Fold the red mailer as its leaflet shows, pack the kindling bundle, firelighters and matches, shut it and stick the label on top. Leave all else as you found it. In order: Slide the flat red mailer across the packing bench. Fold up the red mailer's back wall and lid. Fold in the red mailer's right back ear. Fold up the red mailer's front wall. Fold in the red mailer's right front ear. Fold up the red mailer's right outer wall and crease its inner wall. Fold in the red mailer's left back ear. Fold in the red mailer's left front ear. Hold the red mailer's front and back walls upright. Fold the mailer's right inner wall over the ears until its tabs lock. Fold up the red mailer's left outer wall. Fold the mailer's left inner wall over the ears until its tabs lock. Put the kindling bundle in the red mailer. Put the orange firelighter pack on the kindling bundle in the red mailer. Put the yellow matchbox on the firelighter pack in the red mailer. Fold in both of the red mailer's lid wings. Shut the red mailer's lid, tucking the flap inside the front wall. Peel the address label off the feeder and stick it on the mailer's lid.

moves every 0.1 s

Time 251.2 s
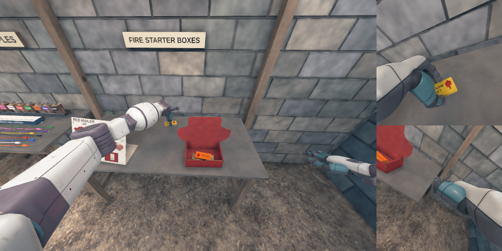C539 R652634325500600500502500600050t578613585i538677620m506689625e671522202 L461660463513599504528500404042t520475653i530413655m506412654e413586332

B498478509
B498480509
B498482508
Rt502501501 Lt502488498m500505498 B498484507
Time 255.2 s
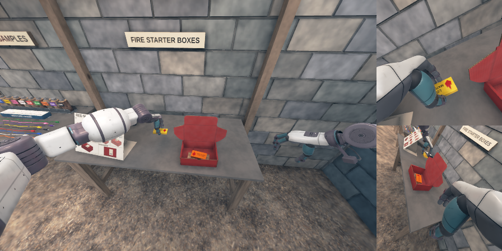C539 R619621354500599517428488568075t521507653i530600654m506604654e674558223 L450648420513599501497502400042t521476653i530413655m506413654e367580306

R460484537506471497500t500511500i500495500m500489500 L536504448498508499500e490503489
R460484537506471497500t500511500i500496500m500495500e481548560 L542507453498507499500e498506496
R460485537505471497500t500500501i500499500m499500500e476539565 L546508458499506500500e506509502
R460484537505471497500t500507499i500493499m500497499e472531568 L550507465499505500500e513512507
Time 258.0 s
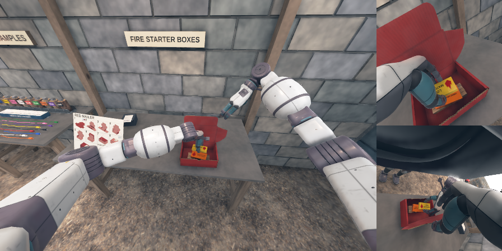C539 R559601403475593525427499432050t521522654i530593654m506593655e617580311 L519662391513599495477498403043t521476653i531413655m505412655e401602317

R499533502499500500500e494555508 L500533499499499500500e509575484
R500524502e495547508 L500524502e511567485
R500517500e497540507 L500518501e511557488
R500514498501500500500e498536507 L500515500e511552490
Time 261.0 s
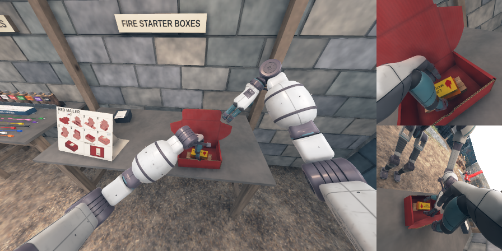C539 R558593387474593527427500432050t521523654i530593654m506593655e612594301 L518652377513599497477500403068t521486653i530398655m506397655e413632290

L500478499
L500473497
L500472494
L500474491
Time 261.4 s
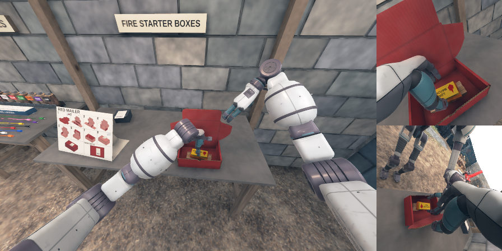C539 R558593387474593527427500432050t521523654i530593654m506593655e612594301 L518641375514599497477500403068t521486653i530398655m506397655e413630293

L499480491
L499490495
hold
hold
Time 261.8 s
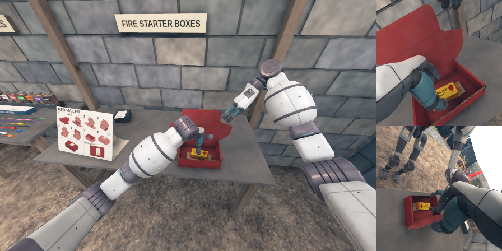C539 R558593387474593527427500432050t521523654i530593654m506593655e612594301 L518637373513599497477500403068t521486653i530398655m506397655e413629294

hold
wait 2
L501500499
hold
hold
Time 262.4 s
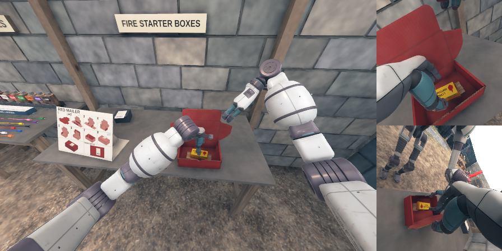C539 R558593387474593528427500432050t521523654i530593654m506593655e612594301 L518637373513599497477500403068t521486653i530398655m506397655e414629294

hold
R498511503500499500500e504498499 L493491504503512500500t500498500i500502500m500503500
R496521505e508496497 L486483507507524501500t500495500i500504500m500506500
R494523506e510495497 L481479509508528502500i500505500
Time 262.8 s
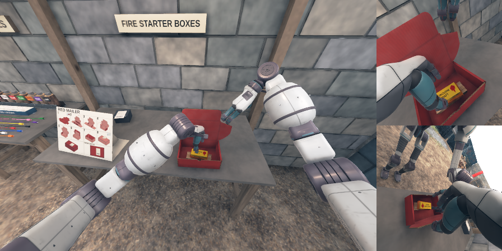C539 R557597389474593527427500431050t521523654i530593654m506593655e613593301 L515634374512599500461504408064t521485654i530400655m506400655e407625295

R495519506e509494498 L482479508508529501500t500496500i500505500m500506500
R498512503500500500500e505496499 L483479508508529501500t500496500i500505500m500505500
R500503501 L482479509508529501500t500496500
L482479508508529501500t500496500
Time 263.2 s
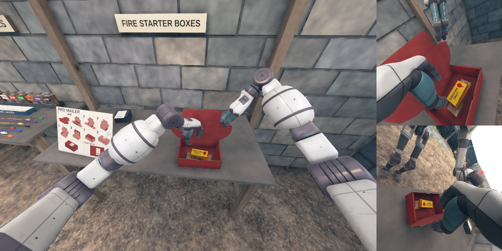C539 R556602390474593527427500431050t521523654i530593654m506593655e616591300 L508625378510599507427512433053t521480654i530406655m506406655e395615297

L482480508508529501500i500503499m500501499
L482479509508529501500i500501500
R500500500 L482479509507529501500
L482479509507529502500i500499500m500499500
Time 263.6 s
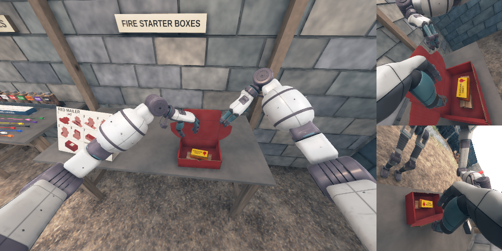C539 R556602390474593527427500431050t521523654i530593654m506593655e616592300 L501617381512598514407516466049t522477654i530408655m506408654e388606300

L482480509508529502500
L482480508508529502500
L482479508508529502500
L482479509508529502500
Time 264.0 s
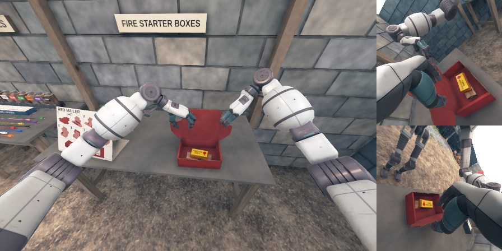C539 R555602390474593527427500431050t521523654i530593654m506593655e616592300 L493608385517596521402514514050t521477654i530407655m506407654e388598305

L482480509507529502500
L482480509507529502500
L483480509508530502500
L484483510508530503500
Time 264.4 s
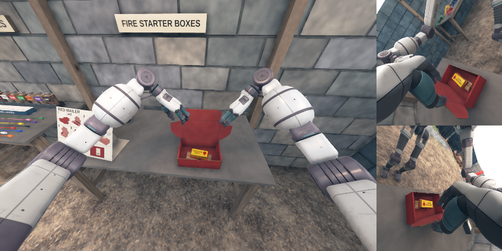C539 R555602390474593527427500431050t521523654i530593654m506593655e616592300 L485599389525594524417508555050t521477654i530407655m506407654e392591312

L486489511508527503500
L494505511505519502500
L502520509502511502500
L504518506
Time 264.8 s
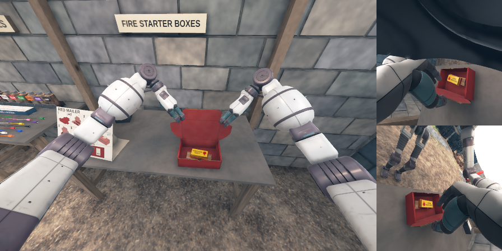C539 R555603390474593527427500431050t521523654i530593654m506593655e616592300 L482601393530593523436501577050t521477654i530407655m506407654e398587317

hold
hold
hold
hold
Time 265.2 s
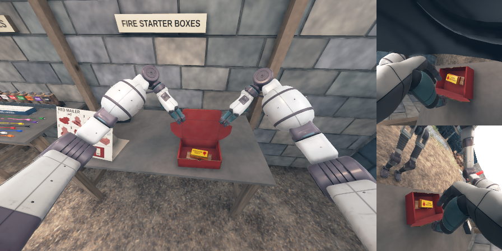C539 R555602390474593527427500431050t521523654i530593654m506593655e616592300 L483602394529593523437500578050t521477654i530407655m506407654e399587318

hold
hold
hold
R500499499
